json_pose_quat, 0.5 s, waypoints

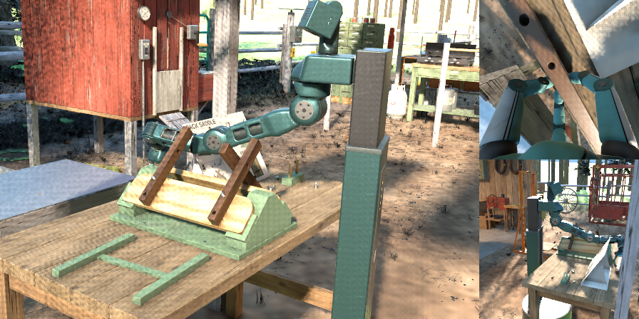R 664 -128 7, -5 -20 -98, -28 94 -18, 23, tips 0 -16 150, 23 13 153, -15 8 150. Base. Camera -316 1778 641, 32 -91 -25, -94 -34 4
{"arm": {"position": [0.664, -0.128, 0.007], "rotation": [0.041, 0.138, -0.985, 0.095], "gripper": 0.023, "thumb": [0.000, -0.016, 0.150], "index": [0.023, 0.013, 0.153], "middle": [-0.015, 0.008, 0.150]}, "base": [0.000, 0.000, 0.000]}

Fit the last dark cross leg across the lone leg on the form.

{"arm": {"position": [0.665, -0.128, 0.040], "gripper": 0.007, "thumb": [0.000, -0.007, 0.146], "index": [0.000, 0.000, 0.143], "middle": [-0.002, 0.001, 0.144]}}
